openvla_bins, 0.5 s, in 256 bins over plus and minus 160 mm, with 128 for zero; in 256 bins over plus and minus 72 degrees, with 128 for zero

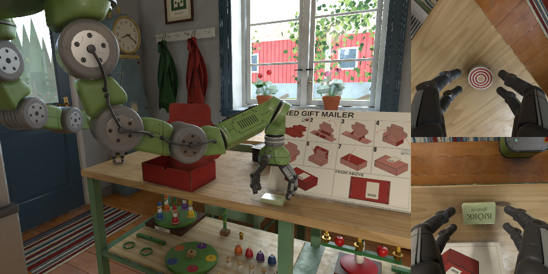R 214 169 939, 3 98 21, -86 -8 50, 88, tips 18 -51 146, 18 53 146, -18 54 147, -18 -53 147. L -411 92 1410, 4 98 21, -25 -19 95, 67, tips 18 41 147, 18 -41 147, -18 -42 147, -18 42 147. Base. Camera 403, -3 -98 -21

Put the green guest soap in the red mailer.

129 142 131 128 128 128 155 128 131 128 128 122 128 128 123 128 128 134 128 128 141 131 128 128 128 100 128 122 128 128 134 128 128 134 128 128 122 128 128 128 128
